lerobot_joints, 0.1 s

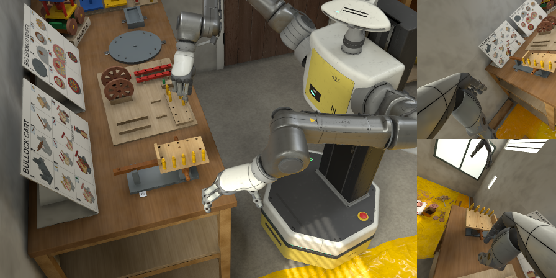R joints 120 83 -105 127 103 -38 20, 573 -187 186, 4 6 -100, 68 73 7, 12, tips 15 31 134, 17 71 135, 7 47 80, -11 44 71. L joints -52 146 70 78 128 -59 -4, 688 320 293, 0 0 -100, -86 52 0, 104, tips 9 10 133, 25 -112 135, 7 -113 135, -11 -113 131. Torso joints 542. Base. Camera 996 826 1174, -29 -60 -74, -88 47 -3
{"right_j1.pos": 120.3, "right_j2.pos": 83.1, "right_j3.pos": -105.0, "right_j4.pos": 127.2, "right_j5.pos": 103.2, "right_j6.pos": -38.0, "right_j7.pos": 20.2, "right_grip.pos": 11, "right_thumb_x.pos": 15.3, "right_thumb_y.pos": 31.0, "right_thumb_z.pos": 134.1, "right_index_x.pos": 16.5, "right_index_y.pos": 70.8, "right_index_z.pos": 135.3, "right_middle_x.pos": 7.0, "right_middle_y.pos": 47.0, "right_middle_z.pos": 79.7, "right_ring_x.pos": -10.8, "right_ring_y.pos": 43.7, "right_ring_z.pos": 71.1, "left_j1.pos": -52.5, "left_j2.pos": 145.8, "left_j3.pos": 69.5, "left_j4.pos": 77.7, "left_j5.pos": 128.2, "left_j6.pos": -59.4, "left_j7.pos": -4.1, "left_grip.pos": 100, "left_thumb_x.pos": 8.8, "left_thumb_y.pos": 10.0, "left_thumb_z.pos": 133.1, "left_index_x.pos": 24.9, "left_index_y.pos": -112.4, "left_index_z.pos": 134.9, "left_middle_x.pos": 6.5, "left_middle_y.pos": -112.6, "left_middle_z.pos": 135.3, "left_ring_x.pos": -11.3, "left_ring_y.pos": -113.2, "left_ring_z.pos": 131.3, "t1.pos": 542.3, "forward.pos": 0.0, "left.pos": 0.0, "turn_left.pos": 0.0}

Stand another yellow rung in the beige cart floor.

{"right_j1.pos": 118.1, "right_j2.pos": 90.7, "right_j3.pos": -106.2, "right_j4.pos": 128.6, "right_j5.pos": 106.2, "right_j6.pos": -39.6, "right_j7.pos": 10.8, "right_grip.pos": 11, "right_thumb_x.pos": 15.2, "right_thumb_y.pos": 31.0, "right_thumb_z.pos": 134.1, "right_index_x.pos": 16.4, "right_index_y.pos": 70.6, "right_index_z.pos": 135.3, "right_middle_x.pos": 6.9, "right_middle_y.pos": 46.5, "right_middle_z.pos": 79.3, "right_ring_x.pos": -10.9, "right_ring_y.pos": 43.7, "right_ring_z.pos": 71.1, "left_j1.pos": -52.5, "left_j2.pos": 145.9, "left_j3.pos": 69.6, "left_j4.pos": 77.6, "left_j5.pos": 128.1, "left_j6.pos": -59.4, "left_j7.pos": -4.1, "left_grip.pos": 100, "left_thumb_x.pos": 8.8, "left_thumb_y.pos": 10.0, "left_thumb_z.pos": 133.1, "left_index_x.pos": 24.9, "left_index_y.pos": -112.4, "left_index_z.pos": 134.9, "left_middle_x.pos": 6.5, "left_middle_y.pos": -112.6, "left_middle_z.pos": 135.3, "left_ring_x.pos": -11.3, "left_ring_y.pos": -113.2, "left_ring_z.pos": 131.3, "t1.pos": 541.9, "forward.pos": 0.0, "left.pos": 0.0, "turn_left.pos": 0.0}
